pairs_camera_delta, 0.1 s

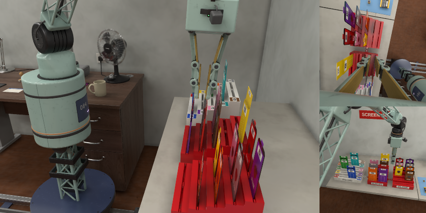R 121 -48 739, -3 90 43, -99 -10 13, 18. Base. Camera 535, 0 -91 -40

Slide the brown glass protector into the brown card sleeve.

position x=-5 y=+32 z=-52 rotation rx=-1.0 ry=+0.3 rz=+0.5
